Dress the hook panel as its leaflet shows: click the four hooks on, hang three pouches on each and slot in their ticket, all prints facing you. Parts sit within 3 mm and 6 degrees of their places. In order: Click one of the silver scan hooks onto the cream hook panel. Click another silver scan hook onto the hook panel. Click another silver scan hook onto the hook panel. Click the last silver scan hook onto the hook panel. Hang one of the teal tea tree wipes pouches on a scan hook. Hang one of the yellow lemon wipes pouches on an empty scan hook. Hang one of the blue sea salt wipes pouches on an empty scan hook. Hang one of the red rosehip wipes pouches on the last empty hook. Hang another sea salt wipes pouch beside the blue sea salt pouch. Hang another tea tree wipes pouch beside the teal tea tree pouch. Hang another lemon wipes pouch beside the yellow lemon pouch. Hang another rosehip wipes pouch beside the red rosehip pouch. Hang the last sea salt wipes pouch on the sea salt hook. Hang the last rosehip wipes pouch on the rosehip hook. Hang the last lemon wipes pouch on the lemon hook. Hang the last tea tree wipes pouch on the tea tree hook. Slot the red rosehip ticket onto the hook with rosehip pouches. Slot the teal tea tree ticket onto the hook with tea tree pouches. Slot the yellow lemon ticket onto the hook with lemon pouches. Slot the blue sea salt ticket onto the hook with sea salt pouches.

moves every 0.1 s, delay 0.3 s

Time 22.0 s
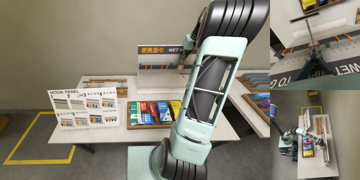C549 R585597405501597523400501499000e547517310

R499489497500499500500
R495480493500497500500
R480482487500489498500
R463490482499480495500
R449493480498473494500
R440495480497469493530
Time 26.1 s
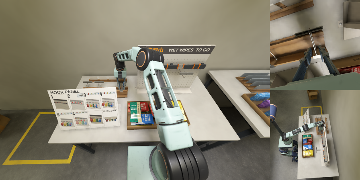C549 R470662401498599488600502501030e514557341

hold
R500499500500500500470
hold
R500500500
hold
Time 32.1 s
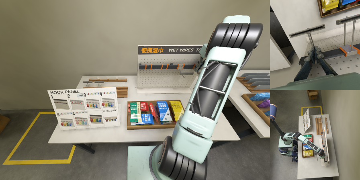C549 R616609397502599513400502498003e563528318

R500524499
R500522499
R500519499
R500513499
R500507499
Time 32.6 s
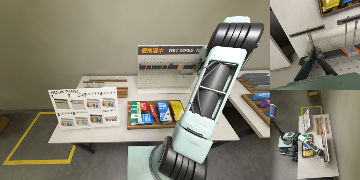C549 R616610398502599515400502499003e563528319

R500501499
R500496499
R500495499
hold
hold
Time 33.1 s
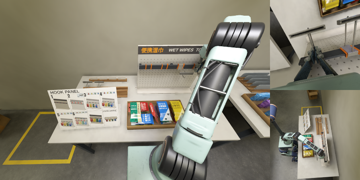C549 R616610397502599514400502499003e563528318

R500499499500500500500
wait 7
R500500500500500500516
hold
hold
hold
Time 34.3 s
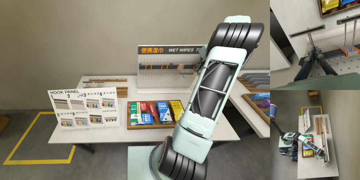C549 R616610397501599513400501499003e563528318

R499497499500500500507
R499484498499500500500
R500469496
R500458495
R499455495
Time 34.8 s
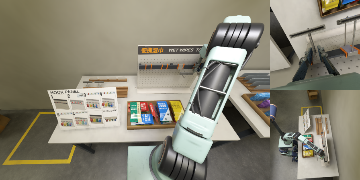C549 R616609397501599513400501499028e563528317

R499464498
R500477500
R501489500
hold
hold
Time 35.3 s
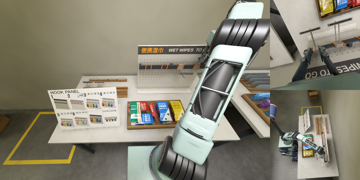C549 R615589395502599513400502499030e562526315

hold
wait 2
B500503500
B500507500
B500512500
B500517500
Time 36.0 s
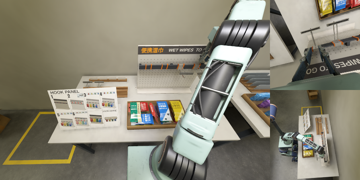C549 R616586395501599513400501499030e563526315

B499522500
B499526499
B499529499
B500531500
B500533500
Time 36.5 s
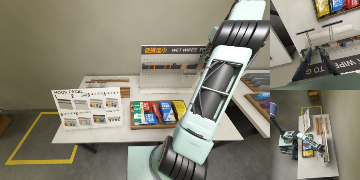C549 R615586395501599512400501499030e563526315

B499535500
B499537499
B499537499
B500535500
B500534500
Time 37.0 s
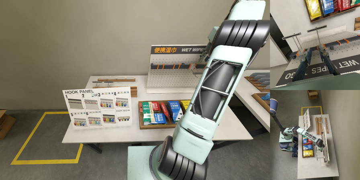C549 R616586395501599513400501499030e561526315

B499533499
B499532499
B499529500
B500525500
B500521500
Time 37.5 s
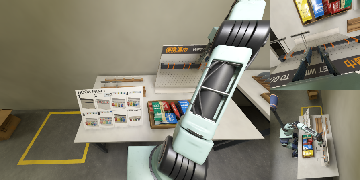C549 R616586395501599512400501499030e563526315

B500516500
B500512500
B500508500
hold
hold
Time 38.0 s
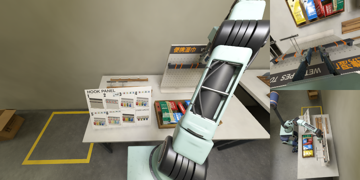C549 R616586395502599513400502499030e563526315

hold
R488500499500494499500
R473499498500487499500
R457499496499480498500
R447502496499474497500
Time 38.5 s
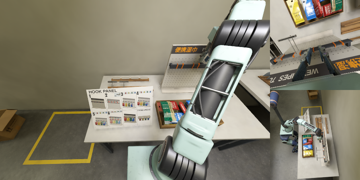C549 R616586395501599513400502499030e563526315

R437504497499469497500
R433505497499467498500
R433507498499466498500
R433509499499466498500
R433511501499466498500
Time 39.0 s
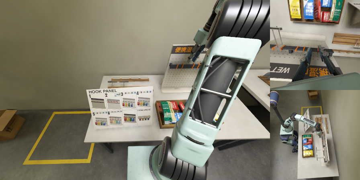C549 R595587394501599512407505465030e551515307

R435513502499466498500
R434517504500465498500
R436519506500466499500
R436524508500466499500
R439528509500467498500
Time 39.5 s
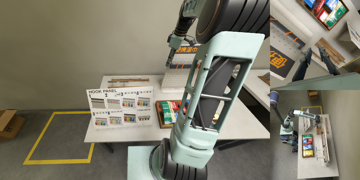C549 R558592394498600510448507415030e540510302

R441531509500467498500
R441533509501467498500
R443535508501468498500
R444536507501468498500
R443537506501468498500
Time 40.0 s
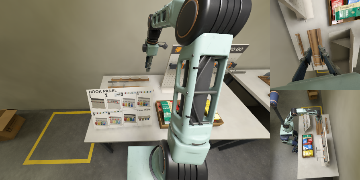C549 R520606399497600507517507402030e533515309

R443536505501468498500
R443536503502468498500
R443535502502469498500
R441534500501468498500
R443532500501469498500
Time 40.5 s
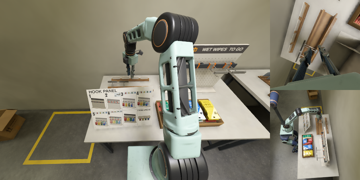C549 R488626403498600506572505431030e523527323

R449529499501473498500
R456525499501476498500
R467518499501482499500
R479512499501489500500
R491506500501495501500
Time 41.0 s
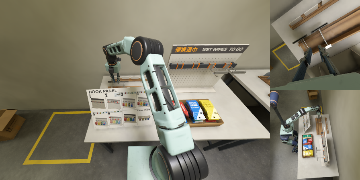C549 R457645403500600506598501482030e507544333

hold
R500500500
hold
hold
hold
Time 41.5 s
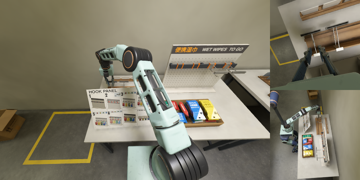C549 R447651403500600507600500502030e501552335

R500511500501500501500
R500523501501500502500
R500531501
R499532502
R498528502501500501500
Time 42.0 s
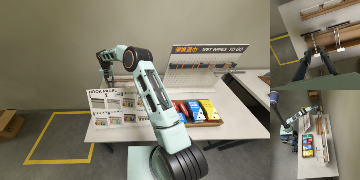C549 R447654403499600508600501501030e501552335

R499520502
R501510501
hold
R500500500
R500500500500500500470
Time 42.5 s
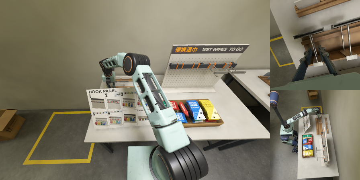C549 R446667404497600508600503501030e500559338

hold
hold
hold
hold
hold
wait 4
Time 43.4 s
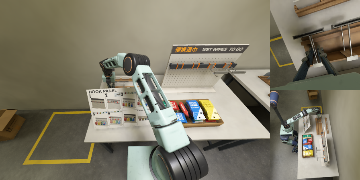C549 R446668404497600508600503501012e500560338

hold
hold
hold
hold
R500490500
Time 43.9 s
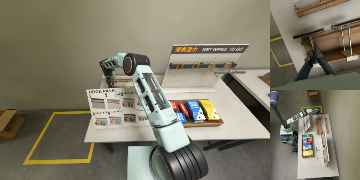C549 R446668404497600508600503501002e500560338

R500480501
R501469502
R505465503499502500500
R520468501498512500500
R536475498498523501500
R547476496498530502500e524464488
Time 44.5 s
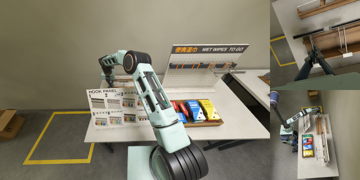C549 R446662404497600508600503501002e501556337

R551474493497533501500
R553472491496535500500
R552472490496534500500
R552470488497534500500
R551469486497534500500
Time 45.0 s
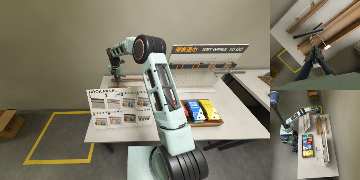C549 R466645403498600507591505459002e512539331

R550468485497535500500
R550468484496535499500
R550467483496534499500
R550467483497534499500
R551467483497535498500
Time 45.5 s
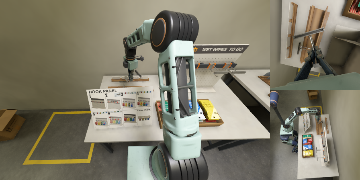C549 R495628396499600503546503411002e524522319

R550469484496534498500
R550471487497534498500
R551473490497534498500
R552476494498534498500
R554480500498534498500
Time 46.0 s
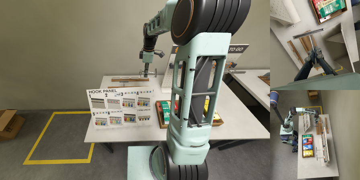C549 R522611386500600498481498402002e531512305

R555484504498535498500
R555487508498534498500
R557490512499534497500
R555493515499533497500
R551496517500530498500
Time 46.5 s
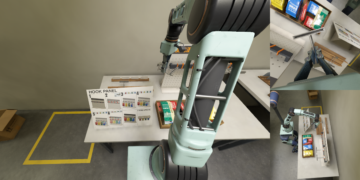C549 R551598383500600494425496434002e537510302

R543498517500525498500
R531500513500518498500
R520501510500512499500
R510501506
R503500502501501499500
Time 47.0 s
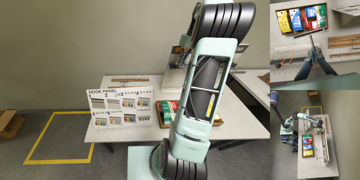C549 R580594391500600492401499487002e546520315

hold
hold
hold
R499509502
R498518503500500499500
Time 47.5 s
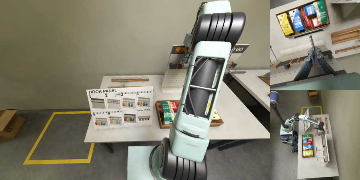C549 R586595394500600493400500499002e549523318

R498523503500500498500
R500522502
R501520501500500500500
R501518500
R500517500
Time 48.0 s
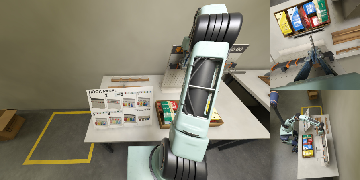C549 R585600394501600493400501498002e548524319

R500516499
R500519499
R500519499
R501519499
R501522499
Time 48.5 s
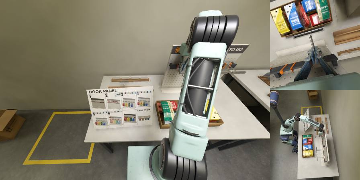C549 R585610395502600494400502498003e548525321

R501521499
R501518499
R501512499
R501506499
R501500499
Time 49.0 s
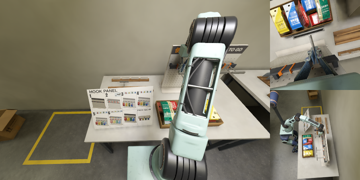C549 R586611396502600494400502498002e549526322

R501495499
R500495499
hold
R500498499
hold
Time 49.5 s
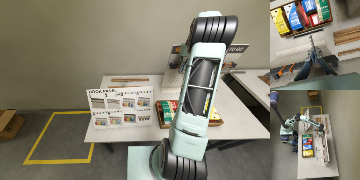C549 R585610395502600493400502498002e548526321

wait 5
R500505499
R500510500
R501514500
R501518499499500500500
R501522499
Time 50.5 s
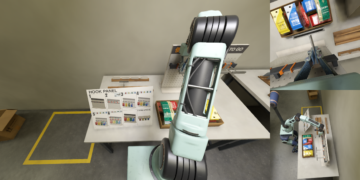C549 R585610395502600493400502498002e548525321

R501525499
R501527499e498508508
R501528499
R501526499
R501522499497500501500
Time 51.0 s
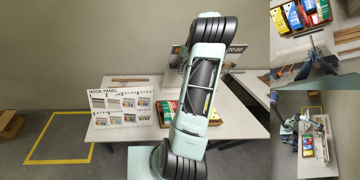C549 R586611396502600494400502498002e549526322

R501515499
R501508500
R501502499
R501497499
R501497500
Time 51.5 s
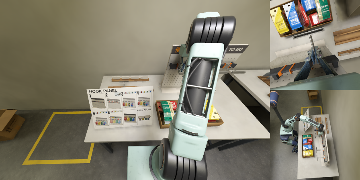C549 R586611396502600494400502498002e548526322

hold
hold
hold
hold
hold
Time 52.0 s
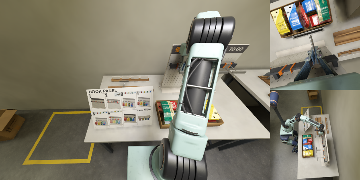C549 R585609395501600492400501498002e548526322

hold
hold
hold
R500501500
R501502500
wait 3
R501501500500501500516
hold
hold
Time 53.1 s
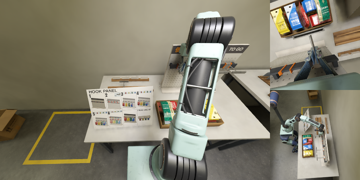C549 R585610395501600492400501498002e548526322

hold
R499494500
R499483501
R499472502
R499466503
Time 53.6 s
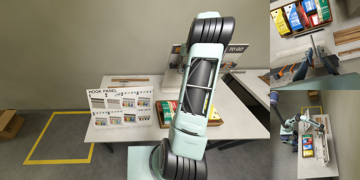C549 R586610395501600492400501499022e548527322

R500469504501499500478
R500476505503499500500
R500487510508500500500
R499498517516500501500
R499505519519500501500
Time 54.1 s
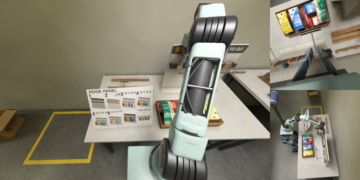C549 R585595397502600494400501498020e548526321

R500505516518500500500
R500503511512500500500
R500501505
hold
R500500500501500500500
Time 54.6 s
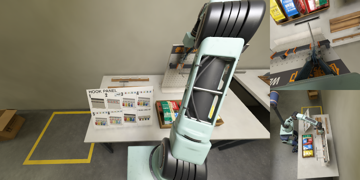C549 R585594405501598521400501498000e547518312

hold
R500500500
hold
hold
hold
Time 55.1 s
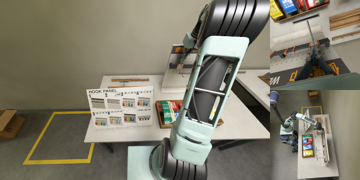C549 R585594405501597524400501498000e547516310

R499500500
hold
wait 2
R500506502
R500512503
R500515503
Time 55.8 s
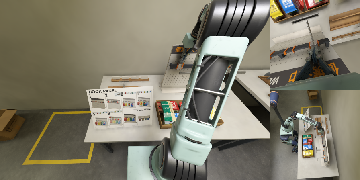C549 R585595406501597524400501498000e547516310

R500515503
R500518504
R500523505
R500526506
R500529506
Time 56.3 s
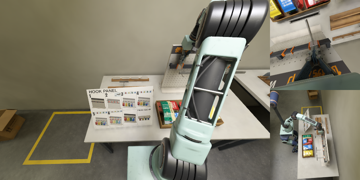C549 R585598407501597525400502498000e547517312

R500527506
R501523505
R501515504
R501507502
R500500500
